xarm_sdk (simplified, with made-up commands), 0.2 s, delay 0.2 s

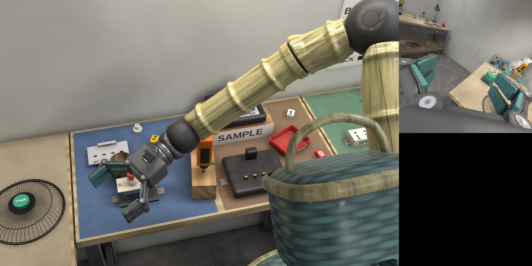R 483 264 1128, -43 88 -21, 89 45 8, 112. Camera -137 248 1950, 66 -21 -72, -29 -96 1
arm.set_servo_cartesian([483.1, 263.7, 1127.5, 158.5, -76.9, 137.8])
arm.set_gripper_position(850)

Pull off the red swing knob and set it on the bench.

arm.set_servo_cartesian([514.8, 257.0, 1078.6, 181.4, -67.6, 104.5])
